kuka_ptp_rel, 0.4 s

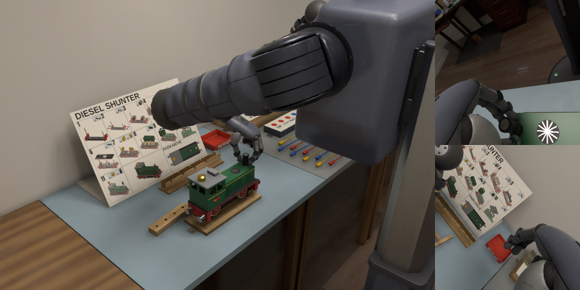R joints 51 85 -57 130 66 -55 31, 440 -301 332, 0 0 -100, 94 34 0, 78, tips 15 0 124, 24 93 126, 7 93 126, -10 40 66, -21 39 59. L joints 63 0 -92 64 105 -75 -93, 398 -105 137, -1 0 -100, 87 50 -1, 18, tips 13 -30 124, 23 -64 125, 6 -63 126, -10 -43 56, -22 -42 51. Torso joints 821. Base. Camera -258 766 774, 58 -66 -48, -75 -66 0

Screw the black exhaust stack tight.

R: PTP_REL {A1 -0.11, A2 0.05, A3 -0.08, A4 -0.15, A5 0.01, A6 0.24, A7 -0.14}
R: GRIP(78.0)
L: PTP_REL {A1 -1.52, A2 10.85, A3 -1.48, A4 17.35, A5 -11.53, A6 23.02, A7 37.56}
L: GRIP(27.6)
L: SET_thumb({thumb_x 1.1, thumb_y 2.5, thumb_z -0.1})
L: SET_index({index_x 0.7, index_y -2.5, index_z -0.2})
L: SET_middle({middle_x 1.0, middle_y -2.3, middle_z -1.1})
L: SET_ring({ring_x 0.2, ring_y 2.7, ring_z 7.2})
L: SET_little({little_x -0.5, little_y 0.9, little_z 5.6})
